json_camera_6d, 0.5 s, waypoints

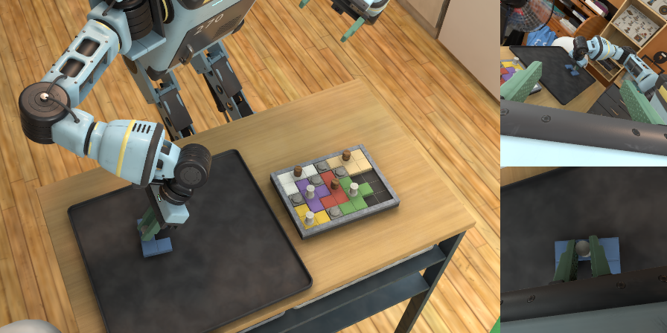R -228 140 1302, -54 68 49, -40 -72 56, 17. L 168 -330 1337, -59 68 -44, -77 -64 4, 110. Base. Camera 1984, 0 -61 -79
{"right": {"position": [-0.228, 0.140, 1.302], "rotation": [-0.737, -0.110, -0.666, -0.399, -0.725, 0.562], "gripper": 0.017}, "left": {"position": [0.168, -0.330, 1.337], "rotation": [0.255, -0.357, -0.899, -0.767, -0.641, 0.036], "gripper": 0.110}, "base": [0.000, 0.000, 0.000]}

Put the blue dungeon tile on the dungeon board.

{"right": {"position": [-0.227, 0.109, 1.263], "rotation": [-0.738, -0.109, -0.666, -0.402, -0.723, 0.562], "gripper": 0.000}, "left": {"position": [0.168, -0.331, 1.338], "rotation": [0.255, -0.357, -0.899, -0.767, -0.641, 0.036], "gripper": 0.110}, "base": [0.000, 0.000, 0.000]}
